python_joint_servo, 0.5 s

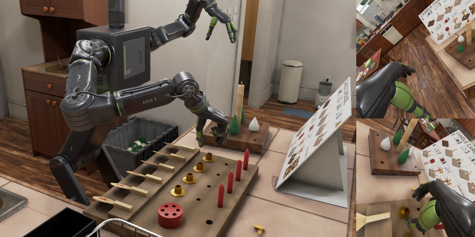R joints 61 56 -53 99 85 -68 -15, 510 -230 94, 0 0 -100, 63 77 0, 49, tips 15 15 125, 24 79 125, 7 79 126, -10 40 66, -21 39 59. L joints 120 83 -71 125 96 -100 42, 340 339 321, 0 0 -100, -100 0 0, 96, tips 15 12 123, 21 -106 124, 4 -106 125, -13 -107 122, -28 -104 102. Torso joints 460. Base. Camera 813 -1186 563, -37 85 -37, 91 41 3
right.servo_j([1.063, 0.980, -0.923, 1.735, 1.488, -1.189, -0.266])
right.gripper.move(0.049)
right.move_thumb(0.015, 0.015, 0.125)
right.move_index(0.024, 0.079, 0.125)
right.move_middle(0.007, 0.079, 0.126)
right.move_ring(-0.010, 0.040, 0.066)
right.move_little(-0.021, 0.039, 0.059)
left.servo_j([2.089, 1.454, -1.236, 2.181, 1.679, -1.750, 0.735])
left.gripper.move(0.096)
left.move_thumb(0.015, 0.012, 0.123)
left.move_index(0.021, -0.106, 0.124)
left.move_middle(0.004, -0.106, 0.125)
left.move_ring(-0.013, -0.107, 0.122)
left.move_little(-0.028, -0.104, 0.102)
torso.move(0.460)
base.move(0.000, 0.000, 0.000)

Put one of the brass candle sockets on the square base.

right.servo_j([1.041, 0.987, -0.927, 1.733, 1.473, -1.166, -0.260])
